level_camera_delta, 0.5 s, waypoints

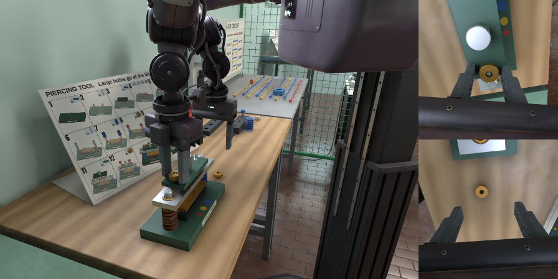R 14 320 740, 0 100 0, -94 0 35, 72. L -69 295 524, 0 100 0, 79 0 -61, 37. Base. Camera 427, 0 39 92, 100 0 0

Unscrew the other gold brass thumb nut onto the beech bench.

R500500501 L500500500501521500483 B500500500
